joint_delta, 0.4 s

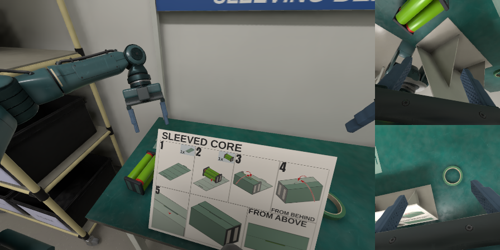R joints 119 67 -87 115 -84 97 -132, 434 -300 1097, 38 0 -92, 0 -100 0, 110. L joints 98 46 -92 77 125 -104 69, 464 230 993, -38 -34 -86, 56 -83 8, 84. Torso joints 332. Base. Head 15 36. Camera 114 22 1276, 78 20 -59, 25 -97 0

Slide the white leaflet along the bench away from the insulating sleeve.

R501499500500500501500500 L471554486517599525596494 B500500500
